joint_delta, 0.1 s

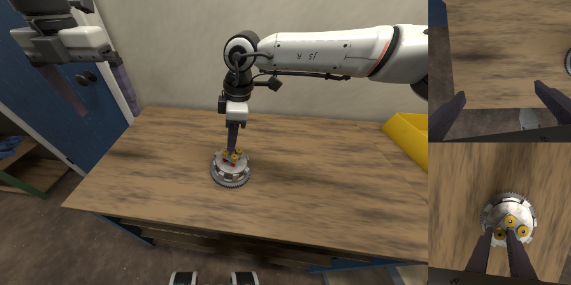R joints 108 19 -101 88 -73 85 -18, 471 -55 121, 0 0 -100, -100 9 0, 26. L joints 139 42 -125 90 -56 93 -143, 463 270 252, 0 0 -100, 0 -100 0, 128. Torso joints 305. Base. Head 0 46. Camera 151 0 456, 70 0 -72, 0 -100 0

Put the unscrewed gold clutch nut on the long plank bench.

R520496475499520483794500 B500500500 E500499
